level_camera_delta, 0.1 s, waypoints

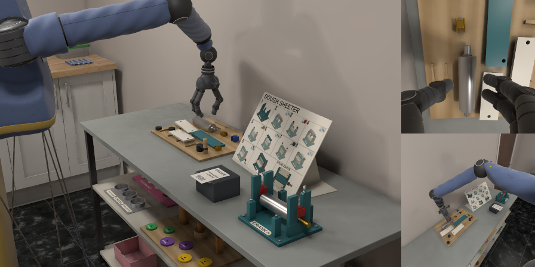R 8 709 2244, -5 100 -1, -88 -5 -48, 52, tips 0 -38 177, 15 36 178, -15 37 178. Base. Camera 812, -1 34 94, 100 3 0

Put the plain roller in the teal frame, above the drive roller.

R494513524497495504499t500500500i500500500m500500500 B500500501
